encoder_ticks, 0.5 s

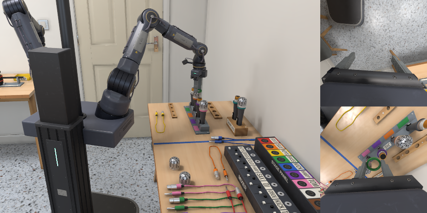R joints -6 38 -71 89 28 61 40, 386 -517 219, 0 0 -100, 97 -24 0, 42. L joints 24 3 -5 105 -19 63 -22, 337 427 288, 0 0 -100, 0 100 0, 110. Torso joints 536. Base. Camera -1109 -692 734, 89 23 -38, 25 -97 0
1978,2484,1244,3056,2364,2743,2498,42,2323,2084,1992,3241,1829,2769,1801,110,536,0,0,2048

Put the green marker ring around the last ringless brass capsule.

1999,2590,1316,2801,2376,2880,2576,31,2323,2084,1991,3241,1829,2769,1801,110,536,0,0,2048
